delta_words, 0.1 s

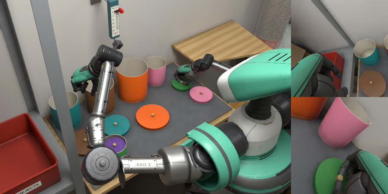R 220 1091 1278, -3 100 3, -76 -4 65, 3, tips 17 32 106, 19 57 107, 6 43 74, -10 40 65, -21 39 59. L -186 759 834, 0 100 1, 93 0 -36, 11, tips 15 -28 124, 15 -65 126, 7 -44 75, -10 -40 66, -22 -39 59. Base. Camera 1111, 2 68 73, 100 -3 0

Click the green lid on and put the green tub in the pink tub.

R right 0 close 3t501509496i501492495m500500498r500500497l500500497 L right 0t500500500i500500500m500500500r500500499l500500500 B500500500
